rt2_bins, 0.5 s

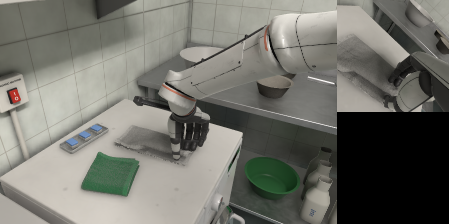R 634 184 27, -5 3 -100, 88 -48 -6, 37, tips 22 35 176, 30 94 178, 6 94 178, -18 95 172, -39 98 155. Camera -22 363 546, 85 -18 -49, -19 -98 2

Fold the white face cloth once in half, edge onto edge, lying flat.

0 132 126 128 128 128 128 212 127 133 128 128 123 128 128 123 128 128 122 128 128 122 128
